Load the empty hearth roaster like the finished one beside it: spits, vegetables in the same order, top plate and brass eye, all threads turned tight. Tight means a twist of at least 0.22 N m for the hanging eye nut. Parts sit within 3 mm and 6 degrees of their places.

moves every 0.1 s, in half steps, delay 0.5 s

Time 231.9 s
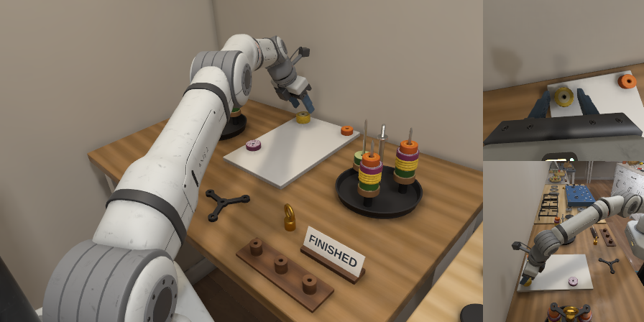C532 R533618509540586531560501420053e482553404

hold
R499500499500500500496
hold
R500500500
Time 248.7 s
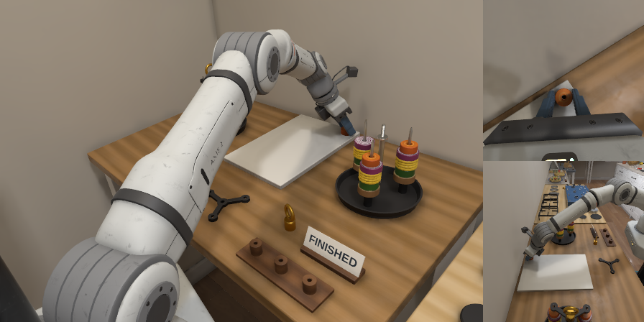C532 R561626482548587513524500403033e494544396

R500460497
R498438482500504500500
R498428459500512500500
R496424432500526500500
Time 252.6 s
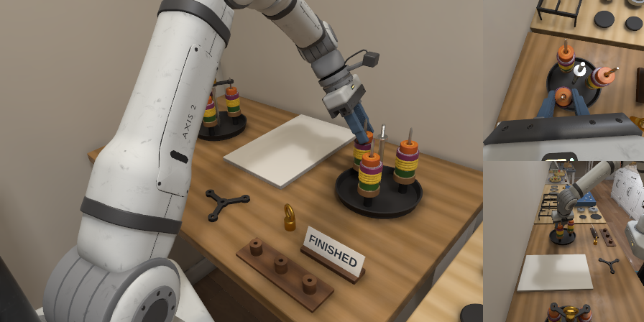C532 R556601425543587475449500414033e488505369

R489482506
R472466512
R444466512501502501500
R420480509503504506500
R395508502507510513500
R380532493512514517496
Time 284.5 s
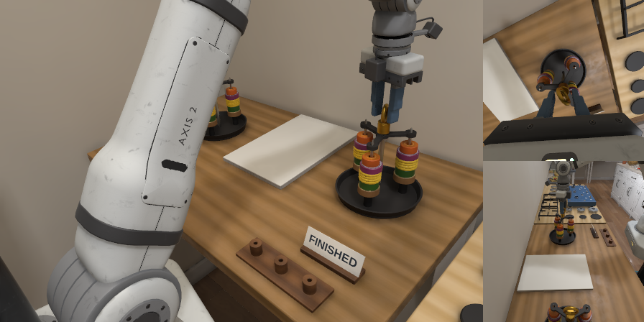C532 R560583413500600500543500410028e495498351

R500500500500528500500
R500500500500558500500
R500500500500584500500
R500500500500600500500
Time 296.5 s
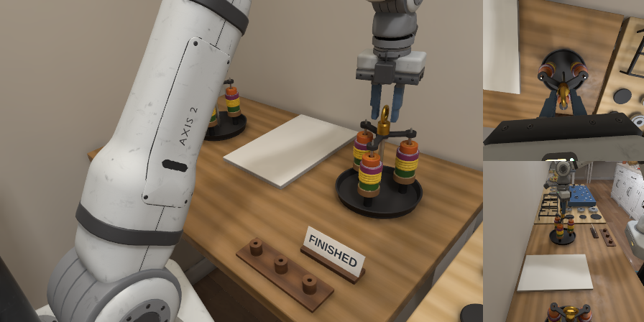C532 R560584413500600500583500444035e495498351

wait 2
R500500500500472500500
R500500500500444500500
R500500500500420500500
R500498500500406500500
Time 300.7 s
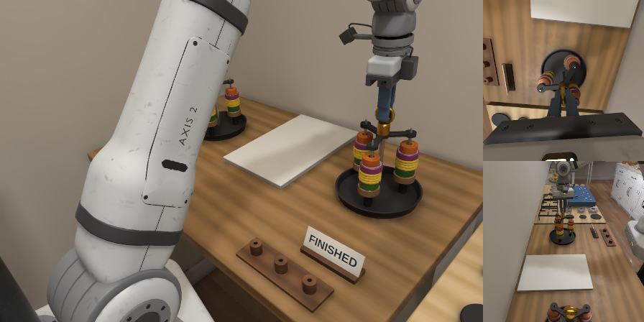C532 R560584413500600500562500579008e495498351

R500500500500502500540
R500500500500502500532
hold
hold
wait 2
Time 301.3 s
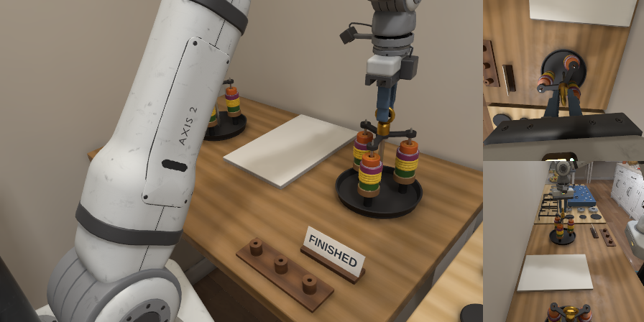C532 R560583413500600500562500578020e495498351

hold
hold
hold
R500480500
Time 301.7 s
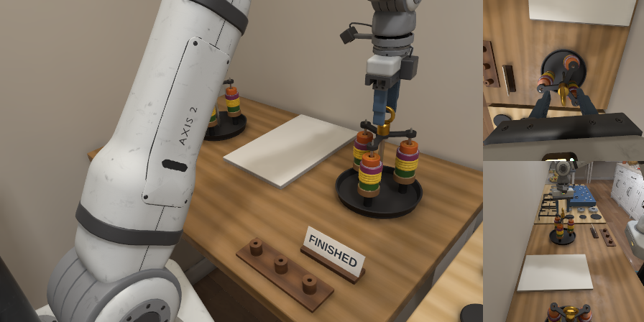C532 R560584413500600500563500578052e495498351

R500458500
R496434496
R488426489
R464424468501498499500
R441432446
R428450434
R431472436
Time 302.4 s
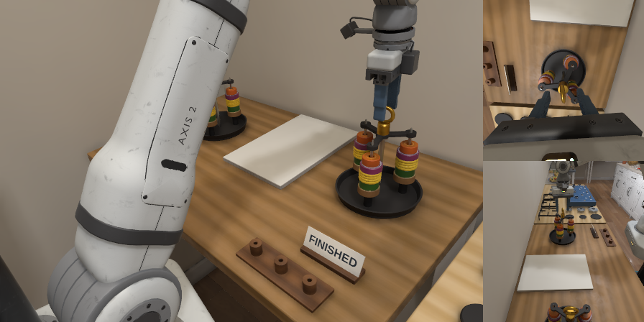C532 R560580413500600500563500578052e494497351

R448490453
R465494467
R483498483
hold
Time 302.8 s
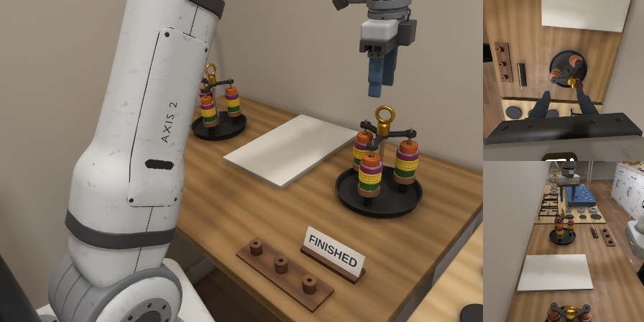C532 R551563405501600501562499578052e482488339

hold
hold
hold
hold
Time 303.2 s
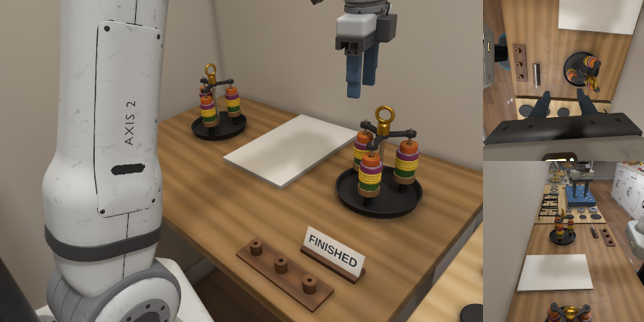C532 R542561396501600501562499578052e475484333

hold
hold
hold
hold
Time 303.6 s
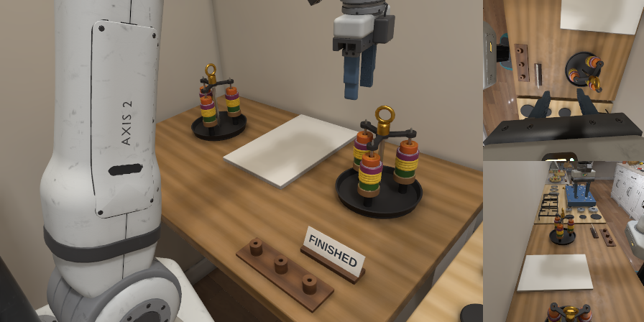C532 R541561396501600500562499578052e475484332

hold
hold
hold
hold
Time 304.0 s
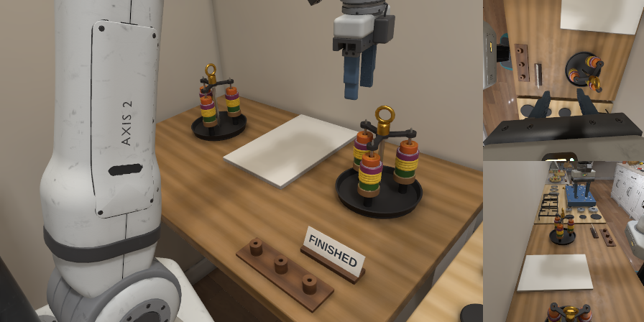C532 R541561396501600500562499578052e475484332

hold
hold
hold
hold
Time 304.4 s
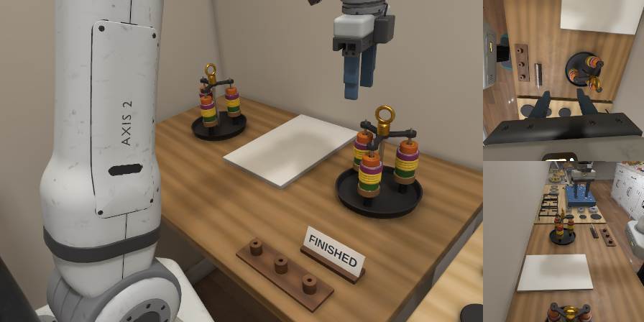C532 R541561396501600500562499578052e475484332

done
